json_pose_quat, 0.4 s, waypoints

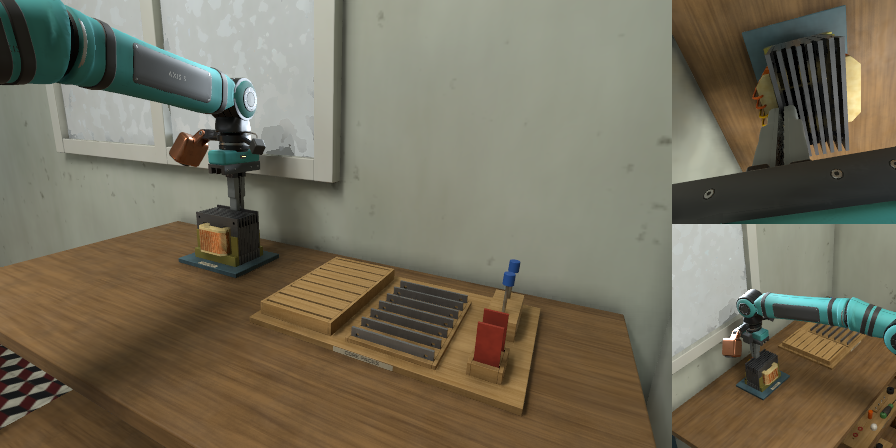R 827 -196 126, 0 0 -100, -92 40 0, 3. Camera -12 -509 324, 96 10 -27, 11 -99 1
{"arm": {"position": [0.827, -0.196, 0.126], "rotation": [0.001, 0.548, -0.836, -0.002], "gripper": 0.003}}

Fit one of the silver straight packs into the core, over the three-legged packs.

{"arm": {"rotation": [0.001, 0.545, -0.838, -0.001], "gripper": 0.020}}
